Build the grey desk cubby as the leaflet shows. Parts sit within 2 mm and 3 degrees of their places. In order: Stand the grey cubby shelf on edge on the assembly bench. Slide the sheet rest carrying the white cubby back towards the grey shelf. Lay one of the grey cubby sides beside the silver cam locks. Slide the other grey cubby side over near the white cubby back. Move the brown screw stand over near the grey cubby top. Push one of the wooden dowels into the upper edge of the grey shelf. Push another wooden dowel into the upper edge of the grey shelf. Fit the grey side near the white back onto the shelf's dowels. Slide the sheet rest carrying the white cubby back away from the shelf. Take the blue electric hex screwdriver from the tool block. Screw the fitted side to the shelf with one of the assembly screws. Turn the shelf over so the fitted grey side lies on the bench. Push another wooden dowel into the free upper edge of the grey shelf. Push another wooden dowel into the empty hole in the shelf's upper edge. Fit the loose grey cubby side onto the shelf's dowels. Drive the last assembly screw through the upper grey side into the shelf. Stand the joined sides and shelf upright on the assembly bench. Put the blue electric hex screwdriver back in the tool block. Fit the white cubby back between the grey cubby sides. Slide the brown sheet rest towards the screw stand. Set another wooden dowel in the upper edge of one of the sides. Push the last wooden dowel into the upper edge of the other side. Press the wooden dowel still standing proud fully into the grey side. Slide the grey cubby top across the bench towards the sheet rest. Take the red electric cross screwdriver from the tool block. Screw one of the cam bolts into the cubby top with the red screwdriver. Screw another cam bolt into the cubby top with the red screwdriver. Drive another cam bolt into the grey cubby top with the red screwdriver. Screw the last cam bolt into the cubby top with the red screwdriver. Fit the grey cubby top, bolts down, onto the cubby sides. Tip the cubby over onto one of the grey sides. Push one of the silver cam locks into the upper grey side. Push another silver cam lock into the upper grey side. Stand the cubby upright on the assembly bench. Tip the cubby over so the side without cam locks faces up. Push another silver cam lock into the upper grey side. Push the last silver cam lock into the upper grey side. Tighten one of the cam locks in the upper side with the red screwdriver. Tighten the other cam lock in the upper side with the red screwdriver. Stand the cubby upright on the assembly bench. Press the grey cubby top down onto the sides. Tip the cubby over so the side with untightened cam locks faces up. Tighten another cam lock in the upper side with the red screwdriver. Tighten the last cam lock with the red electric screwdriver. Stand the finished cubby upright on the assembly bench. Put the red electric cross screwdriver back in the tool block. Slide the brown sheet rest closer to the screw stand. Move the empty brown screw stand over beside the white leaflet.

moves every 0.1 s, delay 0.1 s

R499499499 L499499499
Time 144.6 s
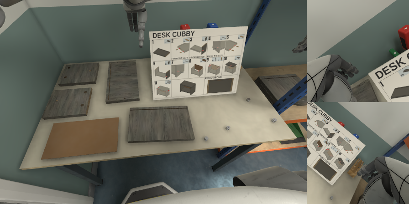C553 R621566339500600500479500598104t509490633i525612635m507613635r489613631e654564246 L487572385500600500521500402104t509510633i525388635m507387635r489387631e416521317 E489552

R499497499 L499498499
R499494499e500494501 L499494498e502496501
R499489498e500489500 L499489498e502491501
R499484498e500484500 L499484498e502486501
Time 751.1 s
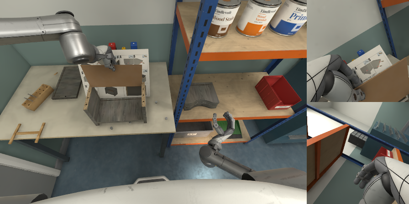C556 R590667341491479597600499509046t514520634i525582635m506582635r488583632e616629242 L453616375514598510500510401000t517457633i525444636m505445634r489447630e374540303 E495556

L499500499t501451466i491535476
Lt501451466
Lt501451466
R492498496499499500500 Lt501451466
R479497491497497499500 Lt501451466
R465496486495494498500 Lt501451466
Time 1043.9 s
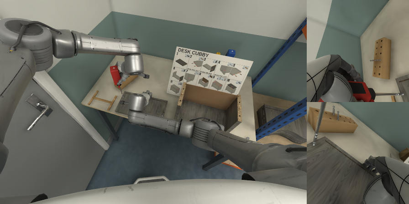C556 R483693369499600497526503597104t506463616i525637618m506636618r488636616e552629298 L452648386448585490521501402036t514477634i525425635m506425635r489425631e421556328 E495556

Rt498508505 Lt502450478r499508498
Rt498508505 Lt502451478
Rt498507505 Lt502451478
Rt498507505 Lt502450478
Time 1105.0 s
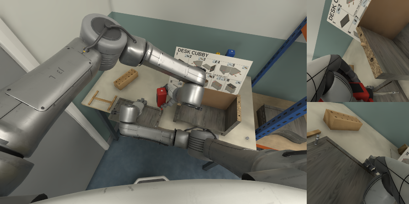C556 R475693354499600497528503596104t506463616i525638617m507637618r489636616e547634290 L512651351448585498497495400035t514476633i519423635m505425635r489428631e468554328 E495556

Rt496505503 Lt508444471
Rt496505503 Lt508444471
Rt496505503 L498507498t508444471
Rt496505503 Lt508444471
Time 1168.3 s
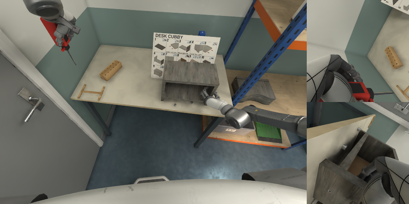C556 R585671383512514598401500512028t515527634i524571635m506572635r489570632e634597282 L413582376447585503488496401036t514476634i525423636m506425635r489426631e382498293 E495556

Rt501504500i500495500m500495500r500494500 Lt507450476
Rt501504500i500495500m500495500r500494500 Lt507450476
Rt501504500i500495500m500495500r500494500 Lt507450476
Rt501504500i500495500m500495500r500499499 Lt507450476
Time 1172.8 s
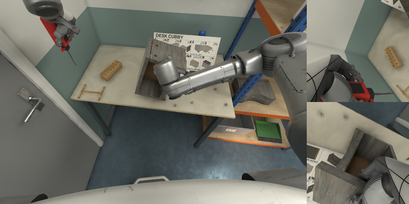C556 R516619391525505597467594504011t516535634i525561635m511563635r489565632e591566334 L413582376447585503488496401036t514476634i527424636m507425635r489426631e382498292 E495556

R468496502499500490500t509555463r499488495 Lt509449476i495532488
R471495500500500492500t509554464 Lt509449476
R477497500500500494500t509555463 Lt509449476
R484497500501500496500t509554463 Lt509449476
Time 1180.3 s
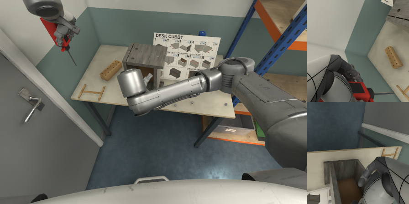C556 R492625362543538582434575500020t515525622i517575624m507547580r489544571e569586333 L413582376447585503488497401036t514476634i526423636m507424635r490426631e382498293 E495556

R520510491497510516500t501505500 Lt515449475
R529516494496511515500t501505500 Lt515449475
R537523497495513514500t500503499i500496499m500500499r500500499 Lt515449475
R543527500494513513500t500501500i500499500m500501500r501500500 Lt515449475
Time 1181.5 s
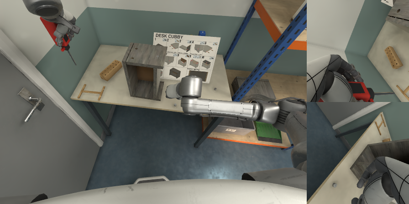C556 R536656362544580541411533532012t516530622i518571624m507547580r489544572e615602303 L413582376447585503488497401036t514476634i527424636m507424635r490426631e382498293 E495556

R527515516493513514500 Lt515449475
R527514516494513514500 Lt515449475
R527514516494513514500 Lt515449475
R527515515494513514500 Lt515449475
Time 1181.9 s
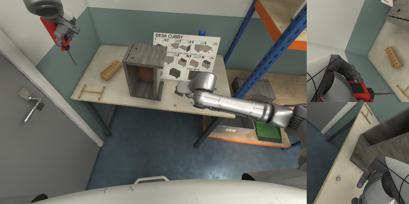C556 R547663368534591525414519547012t516530622i518571624m507547580r489544572e622601296 L413582376447585503488497401036t514476634i527424636m507424635r490426631e382498293 E495556

R526514515494512514500 Lt515449475
R527515515494512514500 Lt515449475
R527514516494513514500 Lt515449475
R527515516494513513500 Lt515449475
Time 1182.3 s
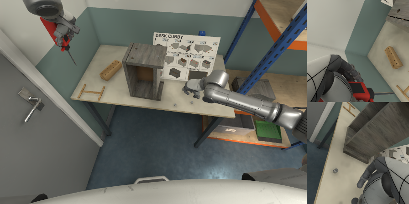C556 R557670375518598511421508560012t516530622i518571624m507547580r489544572e626601291 L413582376447585503488497401036t514476634i527424636m507424635r490426631e382498293 E495556

R525516514494512512500 Lt515449475
R521517511495510511500 Lt515449475
R514518507497507508500 Lt515449475
R507520503 Lt515449475
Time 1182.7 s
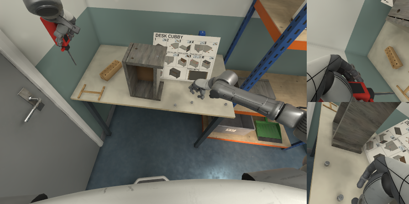C556 R566677380502600500430501572012t516530622i518571624m507547580r489544572e627600290 L413582376447585503488497401036t514476634i527424636m507424635r490426631e382498293 E495556

R502516500 Lt515449475
Lt515449475
Lt515449475
Lt515449475
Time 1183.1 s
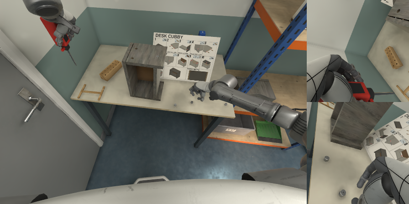C556 R567683381500600500432500573012t516530622i518571624m507547580r489544572e625603290 L413582376447585503488497401036t514476634i527424636m507424635r490426631e382498293 E495556

Lt515449475
Lt515449475
R499499499 Lt515449475
R498499499 Lt515449475
Lt515449475
Lt515449475
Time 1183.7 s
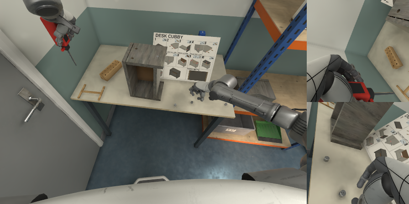C556 R567683381500600500432500573012t516530622i518571624m507547580r489544572e625603291 L413582376447585503488496401036t514476634i527424636m507424635r490426631e382498293 E495556

Lt515449475
Lt515449475
R499499499 Lt515449475
R498503498500495500500 Lt515449475
R496507496500489500500 Lt515449475
R494509495500485500500 Lt515449475
R493510495500484500500 Lt515449475
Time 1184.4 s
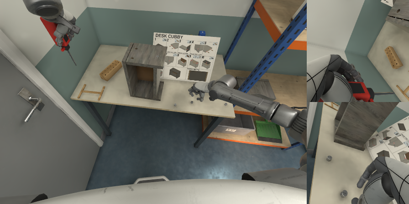C556 R566684381500600500426500568012t516530622i518571624m507547580r489544572e624602293 L413582376447585503488497401036t514476634i527424636m507424635r490426631e382498293 E495556

R494509495500485500500 Lt515449475
R495507496500487500500e491495515 Lt515449475
R496506496500491500500e491498512 Lt515449475
R497507497499494500500 Lt515449475
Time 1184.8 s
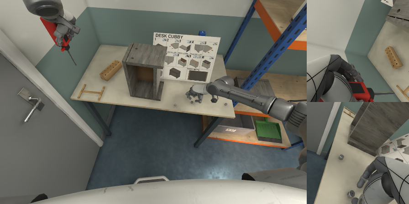C556 R563689379500600500414500551012t516530622i518571624m507547580r489544572e622599298 L413582376447585503488496401036t514476634i527424636m507424635r490426631e382498293 E495556

R498509497 Lt515449475
R499509499500499500500 Lt515449475
Lt515449475
R500501499 Lt515449475
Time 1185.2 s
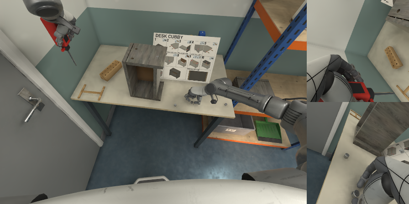C556 R563693378500600500411500546012t516530622i518571624m507547580r489544572e620600299 L413582376447585503488497401036t514476634i527424636m507424635r490426631e382498293 E495556

Lt515449475
Lt515449475
Rt500502500i500498500 Lt515449475
Rt501505500i500495500 Lt515449475r500508498
Rt501505500 Lt515449475
Rt501505500i501495500 Lt515449475
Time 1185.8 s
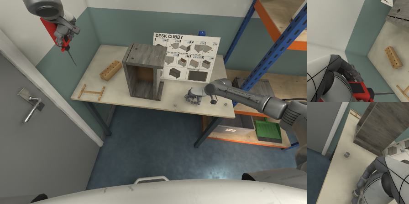C556 R563693378500600500411500546010t517532622i518569624m507547580r489544572e619601299 L413582376447585503488497401036t514476634i527424636m507424635r490426631e382498293 E495556

Rt501505500i501495500 Lt515449475
Rt501505500i501495500 Lt515449475
Rt500501500i500499500 Lt515449475
Rt500503498i500497498m500500499r500500499 Lt515449475
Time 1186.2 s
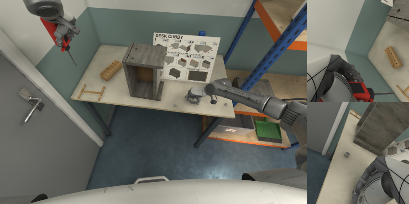C556 R563693378500600500411500546002t517537623i519564624m507547580r489544572e619601299 L413582376447585503488496401036t514476634i527424636m507424635r490426631e382498293 E495556

Rt500505498i500495497m500500496r500500497 Lt515449475
Lt515449475
Rt500505499i501495498m500500496r500500497 Lt515449475
Rm500500497r500500497 Lt515449475
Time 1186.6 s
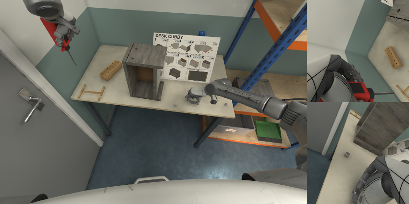C556 R563693378500600500411500546001t518538622i519564623m507547577r489544569e619601299 L413582376447585503488496401036t514476634i527424636m507424635r490426631e382498293 E495556

Rm500500497r500500497 Lt515449475
Rm500500497r500500497 Lt515449475
R500495499 Lt515449475
R500491499t500505498m500500497r500501497 Lt515449475
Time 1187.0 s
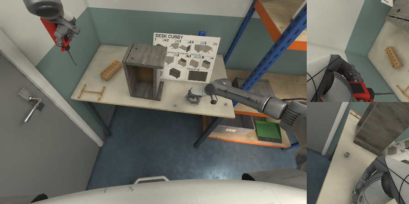C556 R563693378500600500411500546001t518538622i519564624m507547573r489544566e619601299 L413582376447585503488496401036t514476634i527424636m507424635r490426631e382498293 E495556

R500489499 Lt515449475r500508498
R500488499 Lt515449475
R500483499t500505499m500501499r500501499 Lt515449475
R499478499 Lt515449475
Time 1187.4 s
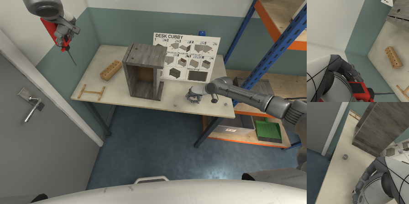C556 R563690379500600500411500546001t518538622i519564624m507547570r489545563e621599299 L413582376447585503488496401036t514476634i527424636m507424635r490426631e382498293 E495556

R497473500500503500500 Lt515449475
R494468501500506501500 Lt515449475
R489460503501511501500 Lt515449475
R486453505501516500500 Lt515449475
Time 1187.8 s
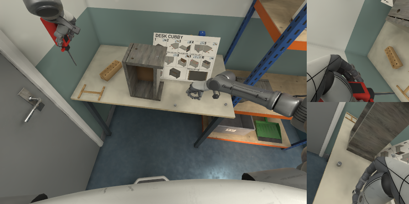C556 R561679379500600500413500550001t518538622i519564624m507548570r489546562e625594298 L413582376447585503488496401036t514476634i527424636m507424635r490426631e382498293 E495556

R483449507501518500500 Lt515449475i495533487
R482448507501519501500 Lt515449475
R482447508501519501500 Lt515449475
R482447507501519501500 Lt515449475
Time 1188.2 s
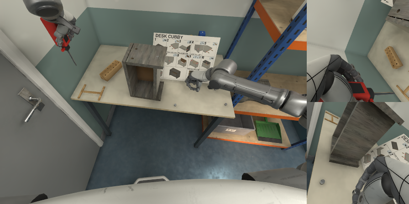C556 R555659382500600501427499569001t518538622i519564624m507548570r489546562e628592297 L413582376447585503488496401036t514476634i526424636m507424635r490426631e382498293 E495556

R482448507502519501500 Lt515449475
R482448507502519500500 Lt515449475
R481448508501519500500 Lt515449475
R479449509501518500500 Lt515449475
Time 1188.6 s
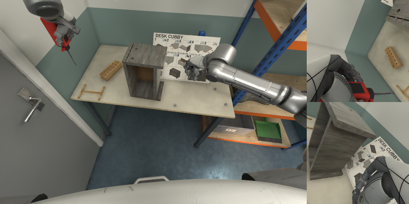C556 R548638386499600504449496586001t518538622i519564624m507548570r489546562e625592300 L413582376447585503488496401036t514476634i526424636m507424635r490426631e382498293 E495556

R475452510501517500500 Lt515449475
R470455512500515501500e469490535 Lt515449475
R465459514500512501500 Lt515449475
R462463516500510500500 Lt515449475
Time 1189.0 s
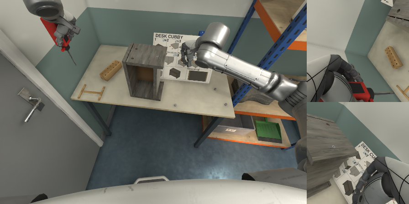C556 R538618390499600505471495596001t518538622i519564624m507548570r489546562e616590311 L413582376447585503488496401036t514476634i526424636m507424635r490426631e382498293 E495556

R459467516500509500500 Lt515449475
R457469517500509501500 Lt515449475
R455474517500509501500 Lt515449475
R453480518499510501500 Lt515449475
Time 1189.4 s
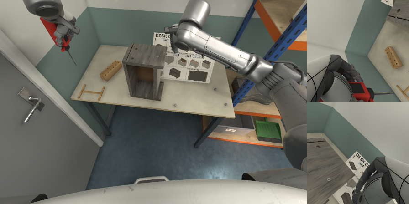C556 R522605397499600504485496599001t518538622i519564624m507548570r489546562e598585325 L413582376447585503488496401036t514476634i526424636m507424635r490426631e382498292 E495556

R452491519499511500500 Lt515449475
R451500520499512500500e440488519 Lt515449475
R451508519499512500500 Lt515449475
R454512518499511499500 Lt515449475
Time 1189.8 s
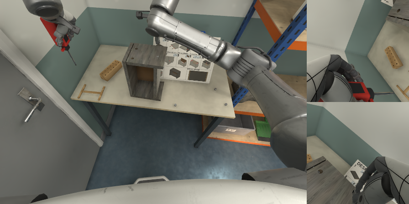C556 R502600406499600502501498600001t518538622i519564624m507548570r489546562e575580335 L413582376447585503488497401036t514476634i526424636m507424635r490426631e382498292 E495556

R461514515500510499500 Lt515449476
R468514512500509500500 Lt515449476
R481515507t500505498 Lt515449475
R491516503501502500500t500505498 Lt515449475
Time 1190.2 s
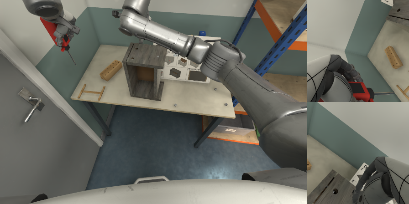C556 R485606412500600499516501599001t518538622i519564624m507548570r489546562e553576337 L413582376447585503488497401036t514476634i526424636m507424635r490426631e383498292 E495556

R500512501501501500500t500505498 Lt515449475
Rt500505498 Lt515449476
Rt500505499 Lt515449476
R501499498t500505499 Lt515449476
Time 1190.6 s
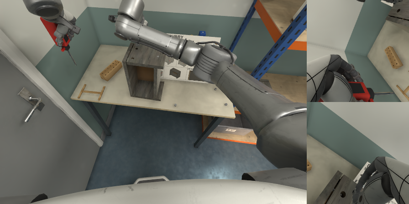C556 R482610414500600500518500598001t518538622i519564624m507548570r489546562e549578336 L413582376447585503488497401036t514476634i526424636m507424635r490426631e382498292 E495556

Rt500505499 Lt515449475
Rt500505498 Lt515449475
R502499498t500505498 Lt515449476
R503499498t500505498 Lt515449476
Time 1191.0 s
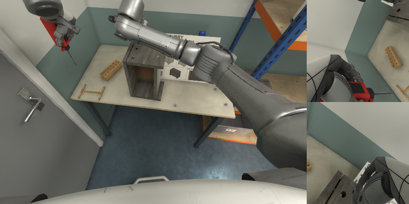C556 R482610414500600500518500598001t518538622i519564624m507548570r489546562e549578336 L413582376447585503488497401036t514476634i526424636m507424635r490426631e382498292 E495556

Rt500505499 Lt515449476
Rt500505499 Lt515449476
Rt500505499 Lt515449476
Rt500505498 Lt515449476
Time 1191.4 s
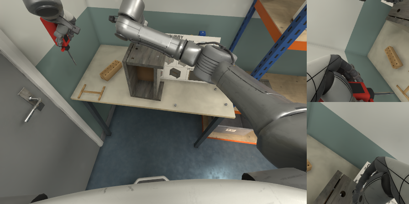C556 R482610413500600500518500598001t518538622i519564624m507548570r489546562e549578336 L413582376447585503488497401036t514476634i526424636m507424635r490426631e382498292 E495556

R498502499500501501500t500505498 Lt515449476
R493509500500502501500t500505498 Lt515449476
R491513500500502500500t500505498 Lt515449476
R492512500500502500500t499505499 Lt515449476
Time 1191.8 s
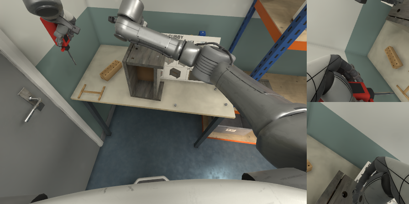C556 R480612414499600500519500598001t518538622i519564624m507548570r489546562e547578336 L413582376447585503488497401036t514476634i526424636m507424635r490426631e382498292 E495556

R496509499t499504499 Lt515449476
R499507499t499504499 Lt515449476
R502505499t499505498 Lt515449476
R502502498t499505498 Lt515449476
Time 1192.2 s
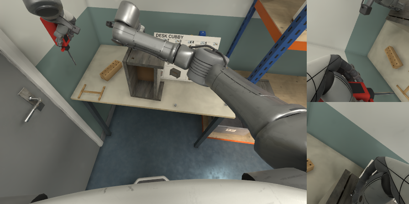C556 R478617414499600500521501598001t518538622i519564624m507548570r489546562e544580334 L413582376447585503488497401036t514476634i526424636m507424635r490426631e383498292 E495556

Rt499505498 Lt515449476
Rt499505499 Lt515449476
Rt499505499 Lt515449476
R501499499500501500500t499505499 Lt515449476
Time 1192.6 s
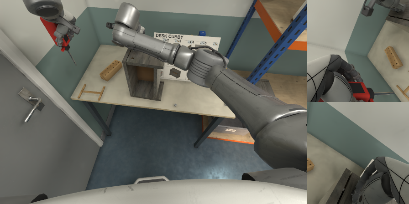C556 R478618414499600500521500598001t518538622i519564624m507548570r489546562e544580334 L413582376447585503488497401036t514476634i526424636m507424635r490426631e382498292 E495556

R502500499t499505498 Lt515449476
R502501499500500499500t499505498 Lt515449476
Rt499505498 Lt515449476
R501500499t499505498 Lt515449476
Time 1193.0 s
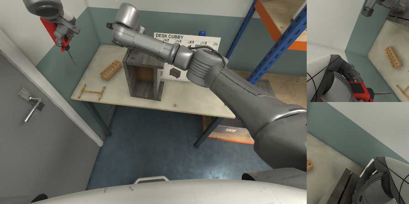C556 R478618414500600500522500598001t518538622i519564624m507548570r489546562e543580334 L413582376447585503488497401036t514476634i526424636m507424635r490426631e382498292 E495556

R501500498t499505498 Lt515449476
R501501498t499505499 Lt515449476
Rt499505499 Lt515449476
Rt499505498 Lt515449476
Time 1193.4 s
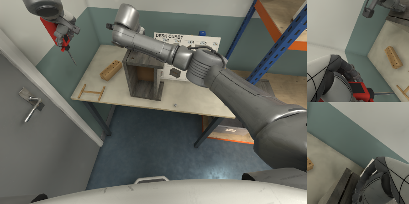C556 R478619415500600500522500598001t518538622i519564623m507548570r489546562e543580334 L413582376447585503488497401036t514476634i526424636m507424635r490426631e382498292 E495556

Rt499505498 Lt515449476
Rt499505498 Lt515449476
R501501498t499505499 Lt515449476
Rt499505499 Lt515449476
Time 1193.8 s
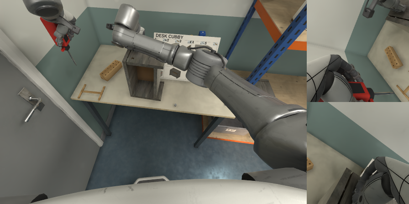C556 R478619415500600500522500598001t518538622i519563623m507548570r489546562e543580334 L413582376447585503488497401036t514476634i526424636m507424635r490426631e382498292 E495556

Rt499503499i500498499 Lt515449476
Rt500500499i500500501 Lt515449476
Rt500499500i500501500 Lt515449476
Lt515449476
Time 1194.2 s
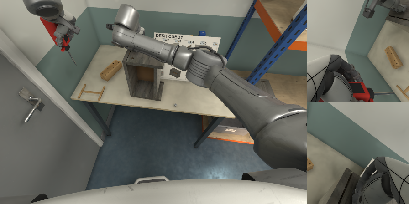C556 R478619415500600500522500598002t517537622i519564623m507548570r489546562e543580334 L413582376447585503488497401036t514476634i526424636m507424635r490426631e382498293 E495556

Rt500499500i500502500 Lt515449476
Lt515449476
Rt499496500i499505501 Lt515449476
Rt499495500i499505501 Lt515449476
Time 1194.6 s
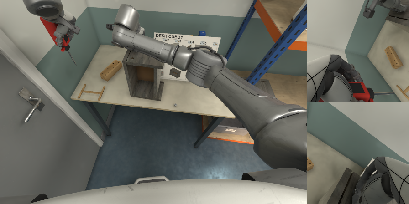C556 R478619415500600500522500598004t517536622i519565622m507548570r489546562e543580334 L413582376447585503488497401036t514476634i526424636m507424635r490426631e382498293 E495556

Ri499506501 Lt515449476
Lt515449476
Lt515449476
Rm500499510r500498509 Lt515449476
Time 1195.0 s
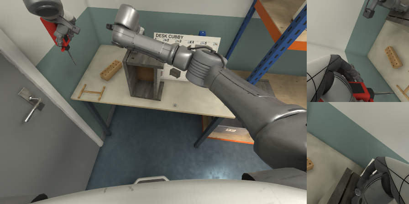C556 R478619415500600500521500598010t517532622i518569622m507548570r489546562e543580334 L413582376447585503488497401036t514476634i526424636m507424635r490426631e382498293 E495556

Rt500503499i500498500m500499509r500498508 Lt515449476
Rt500505499i500497499m500500503r500499503 Lt515449476
R502500499t500504499m500500497r500500497 Lt515449476
R502498498t500498501i500502502m500500502r500500502 Lt515449476
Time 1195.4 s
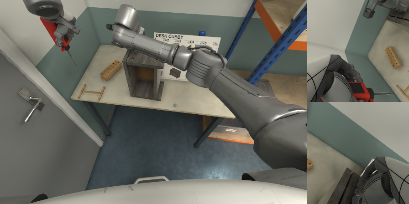C556 R478619415500600500522500598006t517535621i518567622m507547576r489544568e543580334 L413582376447585503488497401036t514476634i526424636m507424635r490426631e382498292 E495556

R502495498m500500502 Lt515449476
R502492498i499504502m500500502e499493502 Lt515449476
R501491498m500500502 Lt515449476
R501491498i499500500 Lt515449476
